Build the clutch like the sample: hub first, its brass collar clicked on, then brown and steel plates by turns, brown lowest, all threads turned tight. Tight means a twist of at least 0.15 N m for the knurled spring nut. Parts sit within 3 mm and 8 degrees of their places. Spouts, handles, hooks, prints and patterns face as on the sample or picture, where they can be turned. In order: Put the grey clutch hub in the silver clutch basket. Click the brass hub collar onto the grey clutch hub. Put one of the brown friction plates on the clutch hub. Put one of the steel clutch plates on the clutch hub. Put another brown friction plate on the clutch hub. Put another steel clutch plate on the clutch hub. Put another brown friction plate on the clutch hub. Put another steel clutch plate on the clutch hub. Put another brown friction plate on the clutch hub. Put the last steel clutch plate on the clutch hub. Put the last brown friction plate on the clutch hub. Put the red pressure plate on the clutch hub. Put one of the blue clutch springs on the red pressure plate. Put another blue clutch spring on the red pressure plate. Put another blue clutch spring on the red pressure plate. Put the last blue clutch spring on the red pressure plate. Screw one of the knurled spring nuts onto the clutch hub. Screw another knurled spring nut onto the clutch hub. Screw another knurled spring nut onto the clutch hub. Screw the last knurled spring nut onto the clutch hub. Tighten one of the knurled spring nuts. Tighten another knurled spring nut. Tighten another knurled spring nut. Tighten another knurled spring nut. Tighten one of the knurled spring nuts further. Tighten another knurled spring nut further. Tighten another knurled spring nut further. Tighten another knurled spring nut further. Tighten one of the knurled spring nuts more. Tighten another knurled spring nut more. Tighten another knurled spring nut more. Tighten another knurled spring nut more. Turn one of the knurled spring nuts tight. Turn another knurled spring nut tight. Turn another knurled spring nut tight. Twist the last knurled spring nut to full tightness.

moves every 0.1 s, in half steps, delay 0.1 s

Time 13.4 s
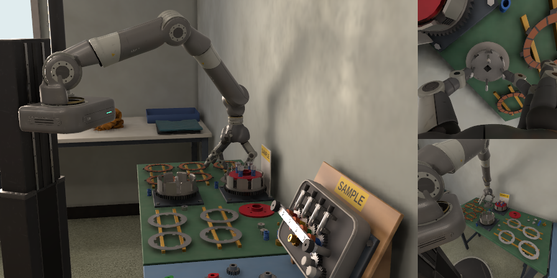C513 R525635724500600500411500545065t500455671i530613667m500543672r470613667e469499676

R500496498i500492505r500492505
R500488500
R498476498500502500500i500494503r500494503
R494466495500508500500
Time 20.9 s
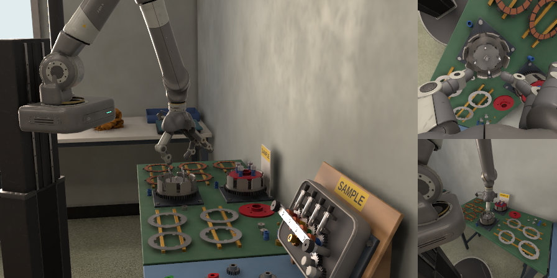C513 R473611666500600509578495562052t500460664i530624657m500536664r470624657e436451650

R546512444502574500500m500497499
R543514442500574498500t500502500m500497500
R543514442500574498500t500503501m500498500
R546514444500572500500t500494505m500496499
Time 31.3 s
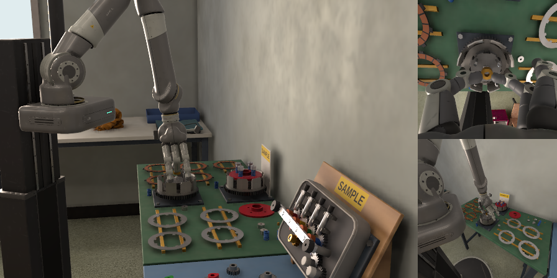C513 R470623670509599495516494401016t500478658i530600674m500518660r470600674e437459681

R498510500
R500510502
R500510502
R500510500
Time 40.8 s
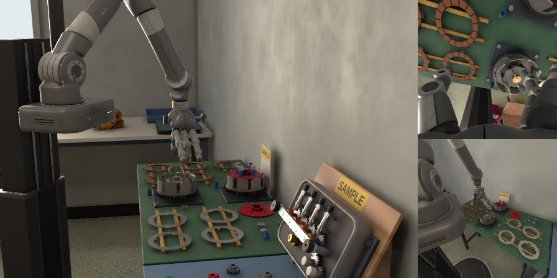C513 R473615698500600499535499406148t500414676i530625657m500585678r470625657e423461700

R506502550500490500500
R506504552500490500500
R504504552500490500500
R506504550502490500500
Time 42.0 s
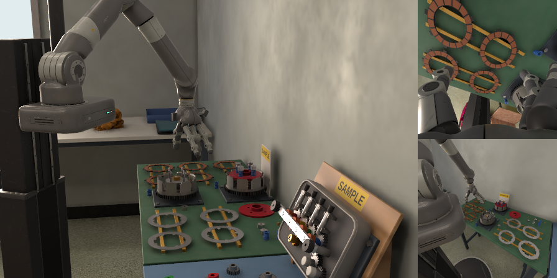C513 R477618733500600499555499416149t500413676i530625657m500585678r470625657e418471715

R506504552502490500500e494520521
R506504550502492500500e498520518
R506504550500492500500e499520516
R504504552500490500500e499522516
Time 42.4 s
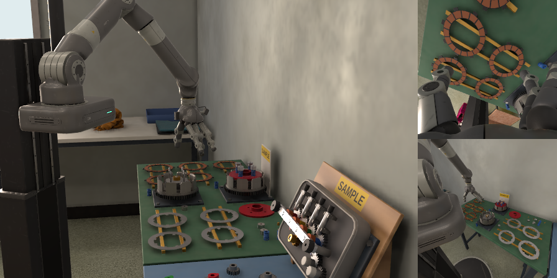C513 R479619744500600499561499420149t500413676i530625657m500585678r470625657e416476720

R506504552500490500500
R506504550502490500500
R506508548502490500500
R506514546500490500500
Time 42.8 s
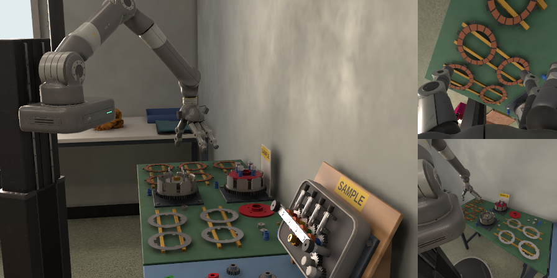C513 R480620755500600499567499426149t500413676i530625657m500585678r470625657e416481723

R505522542500490500500
R505526534502490500500
R502526524502492500500
R501526516502492498500
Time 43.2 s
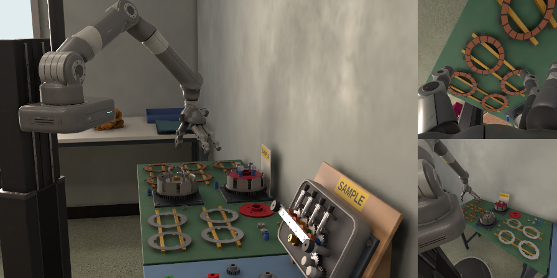C513 R481625764500600499572500431149t500413676i530625657m500585678r470625657e418488727

R501530514500492498500
R501532512500494500500
R503532510502494500500
R502530506502494500500
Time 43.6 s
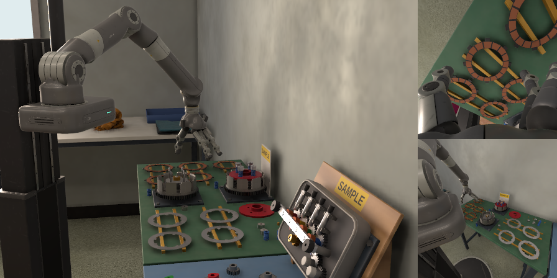C513 R482632767500600499576499435149t500413676i530625657m500585678r470625657e420494729

R500524504500496500500
R498516502500498500500
hold
hold
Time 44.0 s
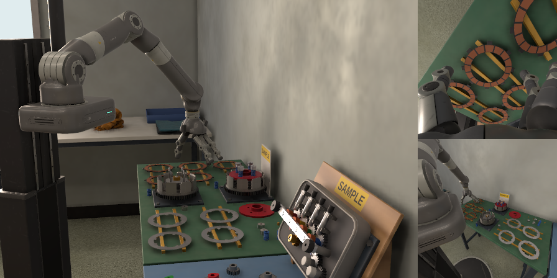C513 R482637768500600499578499437149t500413676i530625657m500585678r470625657e422498730

hold
R500500500
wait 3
R500504496
R500510494
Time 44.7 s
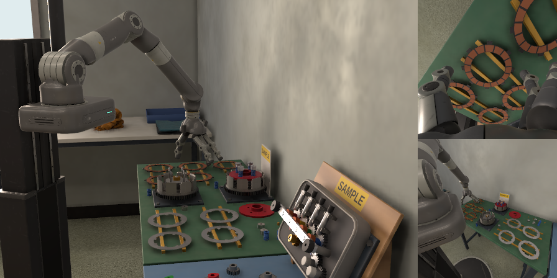C513 R482637768500600499578499437149t500413676i530625657m500585678r470625657e422498730

R497516492500498500500
R498518494
R500520496
R500518500
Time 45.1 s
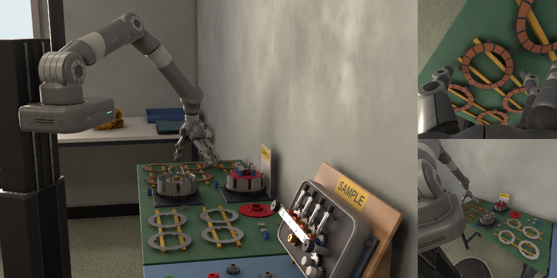C513 R481640767500600499578499438149t500413676i530625657m500585678r470625657e423500730

R500516500
R500512500
R500506500
hold
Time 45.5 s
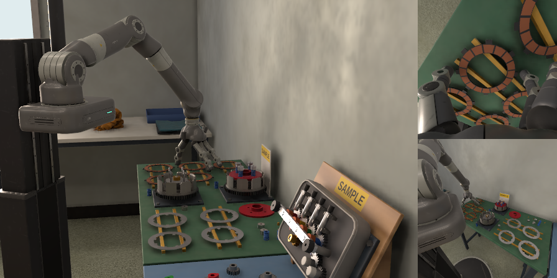C513 R481644766500600499578499438149t500413676i530625657m500585678r470625657e424502731

hold
Rt500510500m500492500
Rt500514500m500488500
Rm500488500
Rt500500501i500499501m500499501
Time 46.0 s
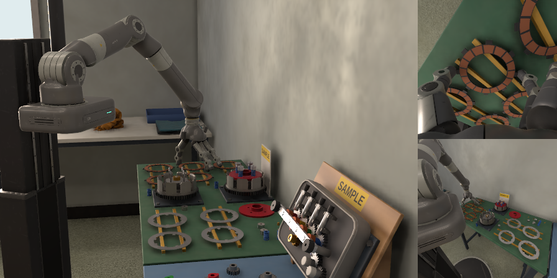C513 R481643767500600500578500438134t500420675i530625657m500578678r470625657e424502731

R500502498t500501502i500495504m500494502r500496504
Rt500503502i500493506m500491503r500493506
Rt500504502i500492506r500493506
Rt500507502i500492506m500490502r500492506
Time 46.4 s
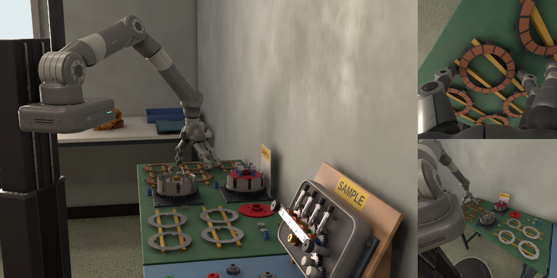C513 R482643766500600499578499438135t500419676i530620661m500577679r470620661e424502731

Rt500507501i500492506r500492506
Ri500492505r500492506
Ri500492505r500492505
R498500500i500492505r500492505
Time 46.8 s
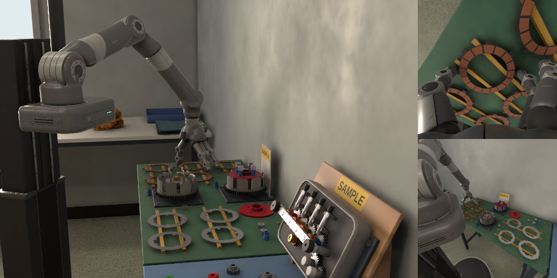C513 R481643766500600499578499438134t500420676i530609668m500577679r470611668e424502731

R498492500i500492505r500493504
R500484500i500492505r500493504
R500480500i500492504r500494503
R500474494500498500500
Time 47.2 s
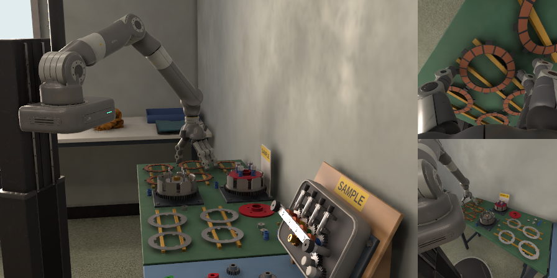C513 R481641767500600499578499438133t500420676i530600674m500577679r470602673e423501731

R499466486500494500500r500496502
R498458470500490500500
R493458444500486500500i500498501r500496501
R492460424500482500500
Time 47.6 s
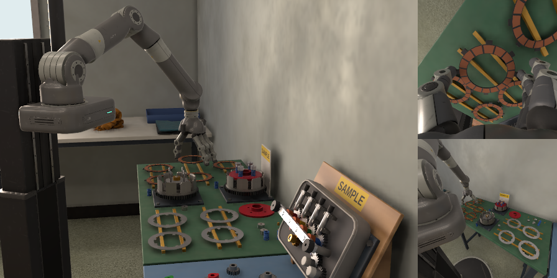C513 R481634762501600500582499442134t500420676i530596676m500577679r470597675e422494728

R491464410500480500500
R490468404498480500500
R488470403498480502500e508444453
R488470403498480502500
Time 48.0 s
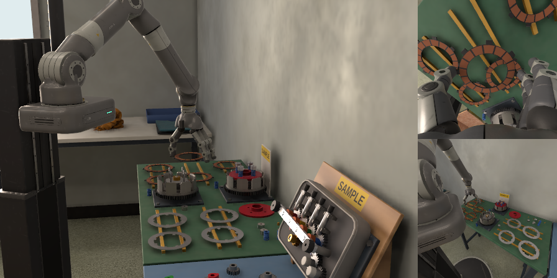C513 R479626742501600500590499456134t500420676i530594677m500577679r470595676e424479718

R490470403498480500500
R490470404500482500500
R488470405500482502500
R488470403498480502500
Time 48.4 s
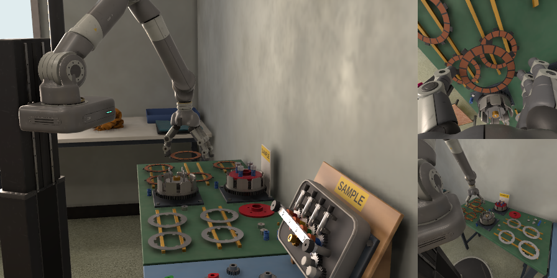C513 R476619721501600501595499470134t500420676i530594677m500577679r470595676e427466705

R488470405498480500500
R490470404498480500500
R490470403498480502500
R490472404498480502500
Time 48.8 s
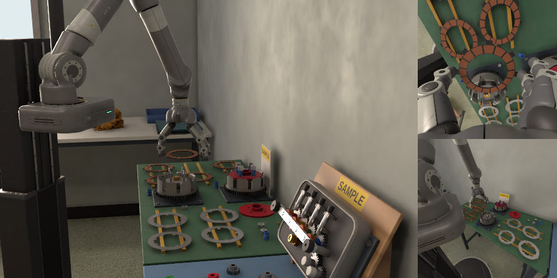C513 R474613702501600500599499484134t500420676i530594677m500577679r470595676e428457689

R488474407498482500500
R489484415500482500500
R492502428500482500500
R496520446498484500500
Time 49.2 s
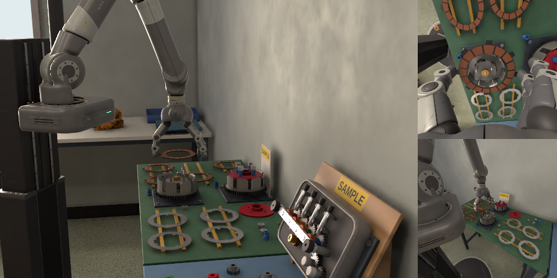C513 R471608679501600501600499501134t500420676i530594677m500577679r470595676e427450674

R497534464498486502500
R498542478498488502500
R499546484498490500500
R499542490500492498500
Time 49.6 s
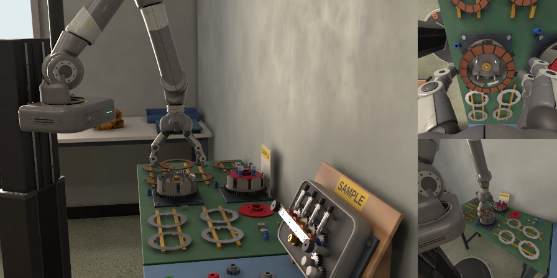C513 R471615672500600500599500511134t500420676i530594677m500577679r470595676e435453670

R498530494500494500500
R498518496500496500500
hold
hold
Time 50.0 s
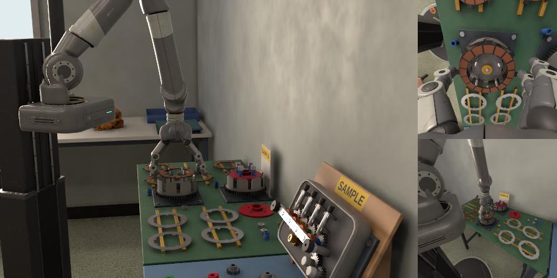C513 R470622671500600500599500516134t500420676i530594677m500577679r470595676e442458669

hold
hold
hold
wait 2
R500506500
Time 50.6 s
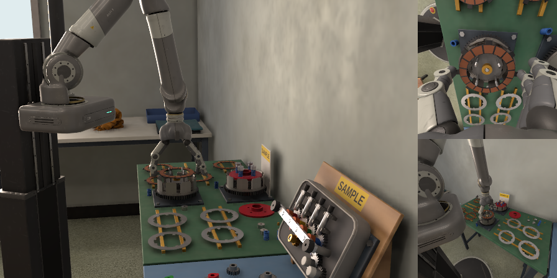C513 R470622671501600500599499516134t500420676i530594677m500577679r470595676e442458669

R500514500498500498500
R500518500
R498520500
R500520498
